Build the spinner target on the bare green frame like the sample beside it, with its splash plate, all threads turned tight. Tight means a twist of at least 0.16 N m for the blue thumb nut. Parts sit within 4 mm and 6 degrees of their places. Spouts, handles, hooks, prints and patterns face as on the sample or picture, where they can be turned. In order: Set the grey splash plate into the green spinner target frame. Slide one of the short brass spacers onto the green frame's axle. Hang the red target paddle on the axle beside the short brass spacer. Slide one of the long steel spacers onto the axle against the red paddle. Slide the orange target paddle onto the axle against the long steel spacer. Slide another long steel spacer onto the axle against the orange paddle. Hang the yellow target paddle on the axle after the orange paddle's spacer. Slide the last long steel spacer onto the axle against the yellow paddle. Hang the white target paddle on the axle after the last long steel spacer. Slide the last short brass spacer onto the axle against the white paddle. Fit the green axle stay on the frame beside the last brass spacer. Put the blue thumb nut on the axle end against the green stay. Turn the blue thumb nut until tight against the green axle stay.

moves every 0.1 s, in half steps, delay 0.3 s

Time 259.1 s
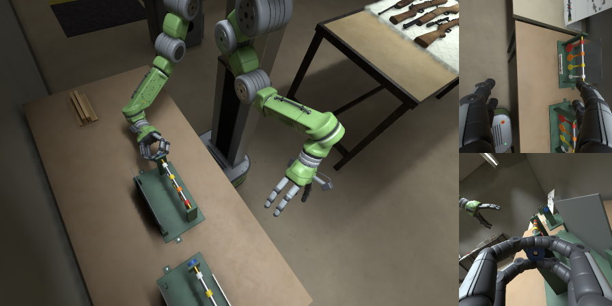C558 R459701361556500417437566458000t519495630i518503631m482506630r482497630e459659467 L567668311483586451421458455126t518574647i518426647m482426647r482574647e538640402

R497500502565502402500t500514490
R498500501565502402500t500513490r500519485
R498500501565500402500t500513491i500482485m500481486r500518486e493484488
R498500501563500403500t500512491i500482486m500481487r500518487
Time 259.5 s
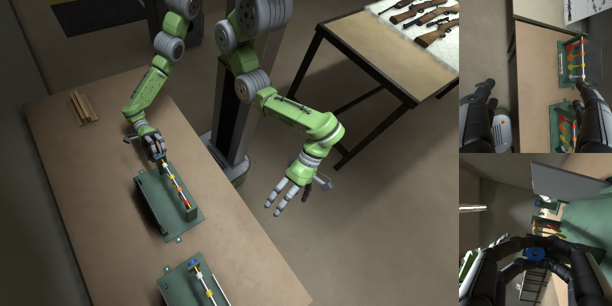C558 R459701361556500417488599492000t519495630i518503631m482506630r482497630e459657466 L567668311483586451421458455126t518574647i518426647m482426647r482574647e538640402

R498500501566500404500
R498500501566500404500r500517487
R498500501563500406500i500483486m500482487
R498502501551502422500t500511492i500483487m500482488r500516488
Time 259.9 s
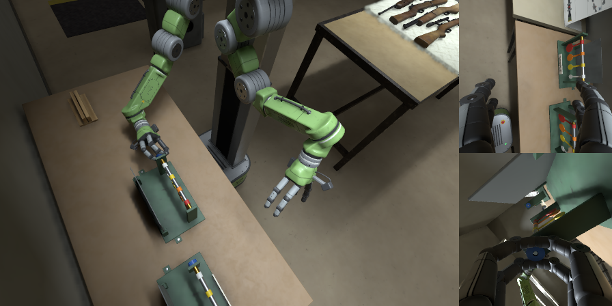C558 R459701361556500417558571539000t519496630i518503631m482506630r482497630e458654464 L567668311483586451421458455126t518574647i518426647m482426647r482574647e538640402

R498502501539500444500e493486488
R498502501523500468500
hold
Ri500484487
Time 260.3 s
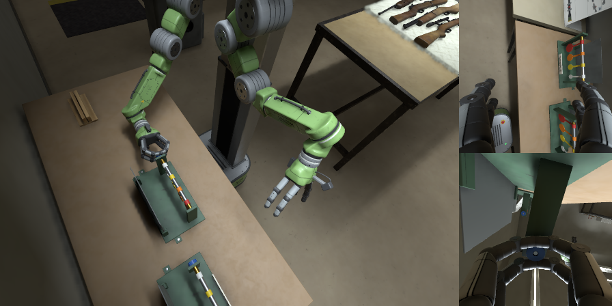C558 R459701361555500417582514555000t519496630i518503631m482506630r482497630e456651462 L567668311483586451421458455126t518574647i518426647m482426647r482574647e538640402

hold
Rm500483488
Rt500505495i500490492m500489492r500509492
Rt500495499i500503497m500501498r500496498
Rt500488502i500513500m500510500r500487500
Rt500488502m500511501r500487501
Rt500491501i500514501m500512502r500487502
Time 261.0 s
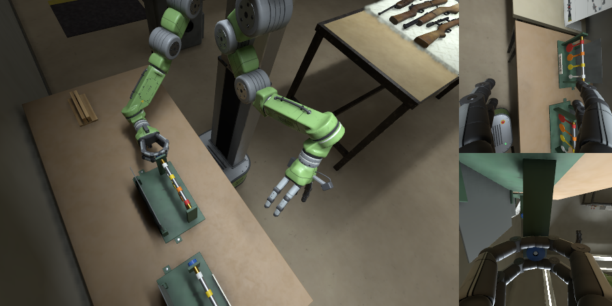C558 R459701361556500417583507555000t519496630i518503631m482506630r482497630e456651461 L567668311483586451421458455126t518574647i518426647m482426647r482574647e538640402

R502502508i500512502m500510503r500494501
Rt500499499i500510501m500509502r500498500
R503498505498500504500i500503501
R501496502486500520500i500498500m500500501r500501500
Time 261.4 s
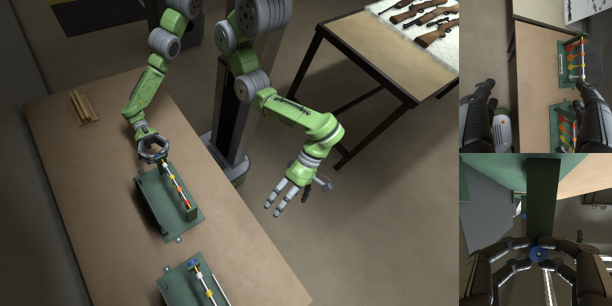C558 R458701360555500417583507555016t519483631i518515630m482514629r482483630e456651461 L566668310483586452421458454126t518574647i518426647m482426647r482574647e538640402

R499498503473500540500i500496500m500497500
R499500503455500565500
R499498503443500584500m500497499
R501498502437500594500
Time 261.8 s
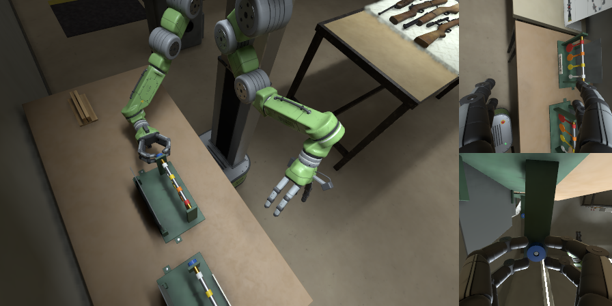C558 R459701360555500417582513555022t519482630i518520631m482521631r482482630e456651462 L567668311483586451421458455126t518574647i518426647m482426647r482574647e538640402

R502498503436500595500
R502500503434500596500
R499498503434500596500
R499498503436500595500
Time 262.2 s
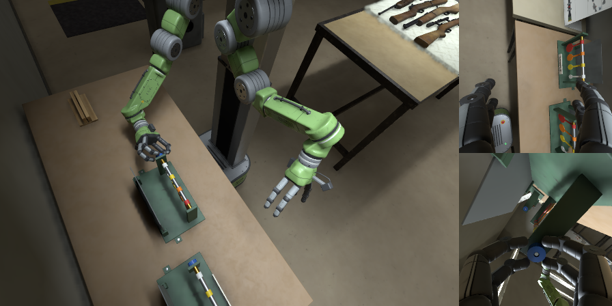C558 R459701360556500417553577536019t519483630i518517631m482517631r482483630e458654464 L567668310483586452421458454126t518574647i518426647m482426647r482574647e538640402

R499498503436500595500
R502500503434500596500
R501500502434500596500
R501500502434500596500
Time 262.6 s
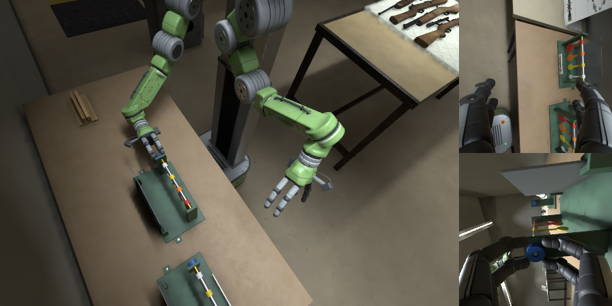C558 R459701360556500417490599493019t519483630i518517631m482517631r482483630e459657465 L567668310483586452421458454126t518574647i518426647m482426647r482574647e538640402

R499498503434500596500
R500500504436500595500
R502500503436502595500
R501498502434500596500
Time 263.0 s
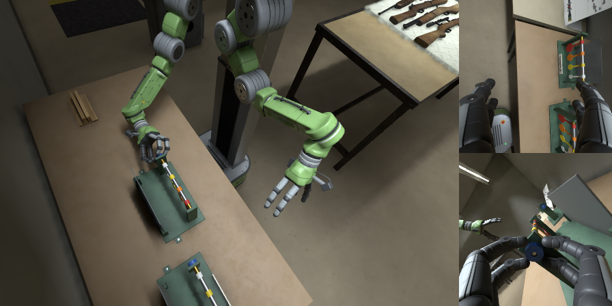C558 R459701360556500417433559455019t519483630i518517631m482517631r482483630e459658466 L567668310483586451421458454126t518574647i518426647m482426647r482574647e538640402

R501498502435500598500
R499498503437500597500
R500500504436500595500
R499498503434500596500
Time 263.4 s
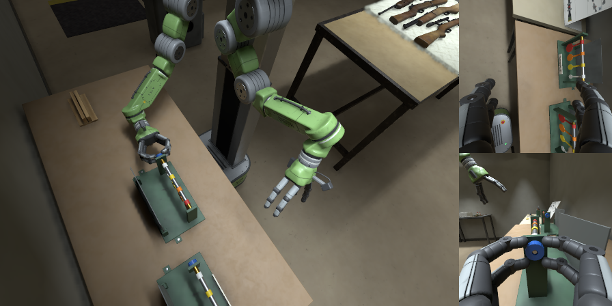C558 R459702360555500417417492445019t519483630i518517631m482517631r482483630e460659467 L567668310483586452421458454126t518574647i518426647m482426647r482574647e538640402

R499500503434500596500
R501498502436500595500
R498498501437500597500
R501498502435500598500
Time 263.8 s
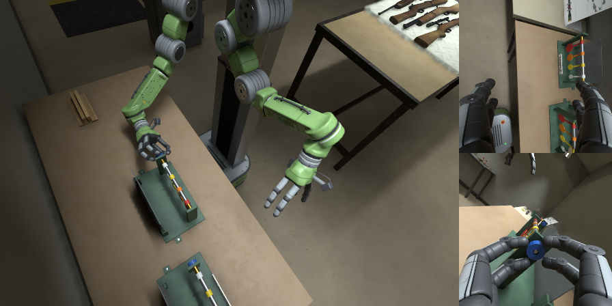C558 R459702360555500417455416470019t519483630i518517631m482517631r482483630e460660467 L567668310483586451421458454126t518574647i518426647m482426647r482574647e538640402

R499498503437500594500
R502500503448500576500
R499498503461500556500t500502500i500497500m500497500r500503500
R499498503479500531500t500504500i500495500m500495500r500505500
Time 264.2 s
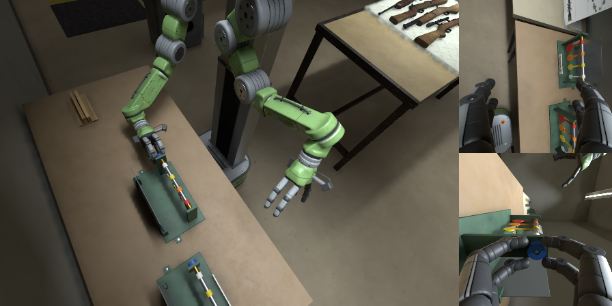C558 R459702360555500417512401508019t519483630i518517631m482517631r482483630e460661468 L567668310483586452421458454126t518574647i518426647m482426647r482574647e538640402

Rt500504500i500495500m500495500
Rt500504500i500495500m500495500r500505500
R501498502500500500500t500503500i500500499m500495500r500505500
Rt500503500i500501499m500495500r500505500
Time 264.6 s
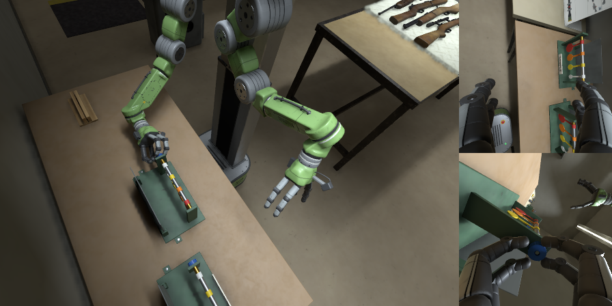C558 R459702360555500417551421534013t519485630i518514631m482514631r482486630e460661468 L567668310483586452421458454126t518574647i518426647m482426647r482574647e538640402

Rt500504500m500495500r500505500
Rt500504500m500495500r500505500
Rt500504500
Rt500502498i500495498m500494496r500504497
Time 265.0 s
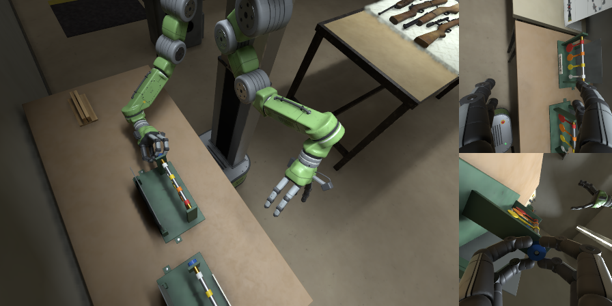C558 R459701360555500417551421534009t519489630i518514630m482509631r482492631e460661468 L567668311483586451421458454126t518574647i518426647m482426647r482574647e538640402

Rt500507494i500485492m500485489r500513490
Rt500509492i500482489m500482486r500516487
R499500503501500497500t499510493i500482489m500481486r500518487
R498500504512500481500t499509494i500483489m500479485r500520486
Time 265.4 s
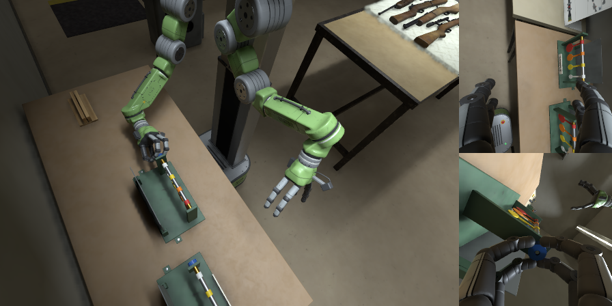C558 R459701360555500417551421534003t519493629i518512629m482507631r482495630e460661468 L567668310483586451421458454126t518574647i518426647m482426647r482574647e538640402

R498500504526500461500t500510494i500482488m500478484r500522484
R498500504544500434500t500511493i500481487m500476482r500523483
R498500504556500415500
R498500504564500405500t500512492i500480486m500475481r500523482
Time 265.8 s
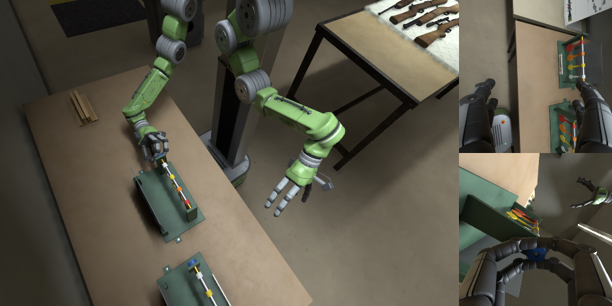C558 R459701360555500417541413527000t519496627i518507628m482506630r482496630e460661468 L567668310483586451421458454126t518574647i518426647m482426647r482574647e538640402

R498500504565500402500
R497500502565500402500
R498500501565500402500m500475480
R497500502565500402500i500479485r500523481
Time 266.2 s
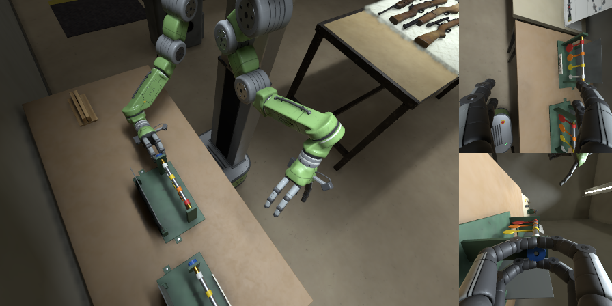C558 R459701360555500417480403487000t519497628i518508629m482505631r482496630e460661468 L567668311483586451421458454126t518574647i518426647m482426647r482574647e538640402

R497500502565500402500
R497500502565500402500t499512491
R498500501565500402500m500476480
R498500501565500402500
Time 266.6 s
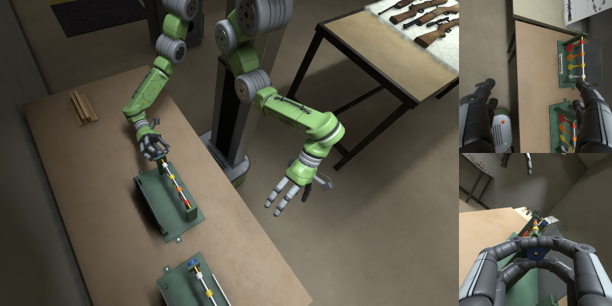C558 R460701361555500417428450452000t519497628i518507629m482505631r482496631e460660468 L567668311483586451421458455126t518574647i518426647m482426647r482574647e538640402

R497500502565500402500
R497502502564500401500
R498502501565500402500t500513491
R498502501567500401500
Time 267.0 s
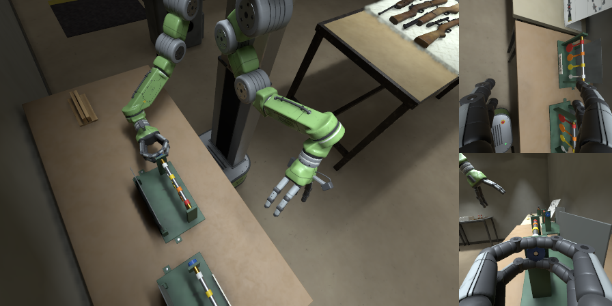C558 R460701360555501417418519446000t518497628i518507629m482505631r482496631e460660467 L567668311483586451421458455126t518574647i518426647m482426647r482574647e538640402

R498502501567502401500e495488491
R498502501565502402500
R498502501565500402500
R498502501565500402500
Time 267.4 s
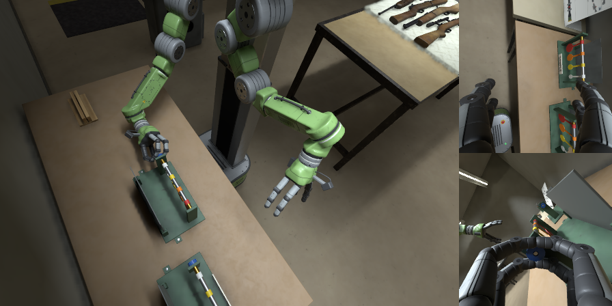C558 R460701360556500417455584470000t519497628i518507629m482504631r482496631e459658466 L567668311483586451421458455126t518574647i518426647m482426647r482574647e538640402

R498502501567500401500
R498502501567502401500
R498502501565502402500
R498502501565500402500e492482486
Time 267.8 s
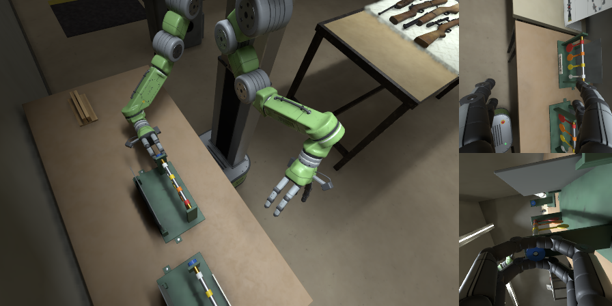C558 R460701360556500417528594519000t519497628i518507629m482505631r482496631e458655465 L567668311483586451421458455126t518574647i518426647m482426647r482574647e538640402

R498502501564500405500
R498502501554500423500
R498502501540500443500
R498502501523500468500
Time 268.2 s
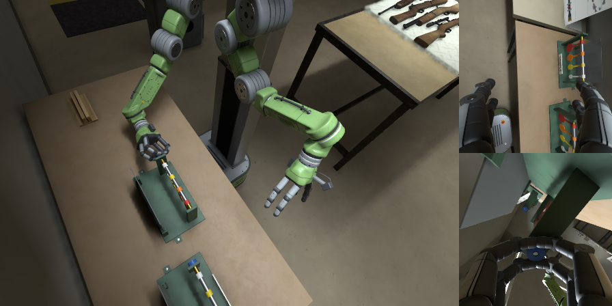C558 R459701360556500417576540551000t519497628i518507629m482505631r482496631e457652462 L567668311483586451421458455126t518574647i518426647m482426647r482574647e538640402

hold
hold
hold
Rt500511492i500482487m500479483r500521483
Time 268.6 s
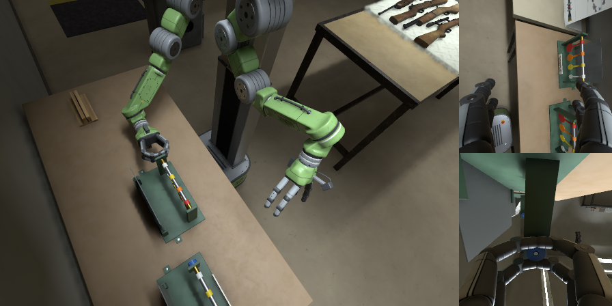C558 R459701360556500417583509555000t519497628i518507629m482505631r482496631e456651462 L567668311483586451421458455126t518574647i518426647m482426647r482574647e538640402

Rt500501497i500492494m500491492r500508492
Rt500490501i500505500m500506498r500493498
Rt500487502i500510501m500512500r500487500
Rt500487503i500511502m500512501
Ri500510502m500511502r500490502
Rt500498501i500504501m500507501r500496501
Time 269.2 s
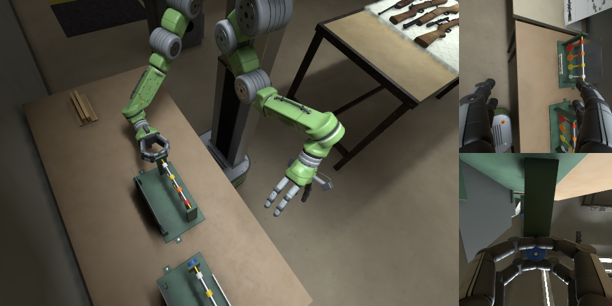C558 R459701360555500417583509555006t519489629i518511629m482508629r482491629e456651462 L567668311483586451421458454126t518574647i518426647m482426647r482574647e538640402

Rt500501500i500500501m500503500r500499500
R500498504492500510500i500498500m500499500
R501498502482500527500
R501498502465500551500
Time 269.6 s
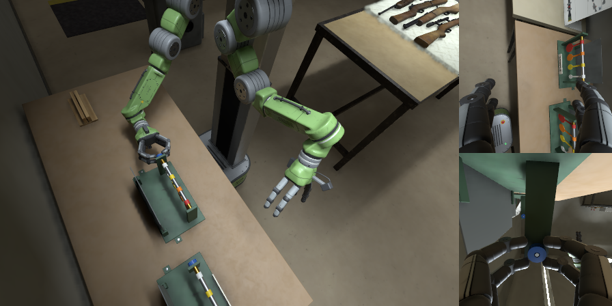C558 R459702360555501417583509555021t519482631i518519631m482519631r482483631e456651462 L567668310483586452421458454126t518574647i518426647m482426647r482574647e538640402

R502498503449500575500
R500498504439500588500
R499498503436500595500
R499498503434500596500
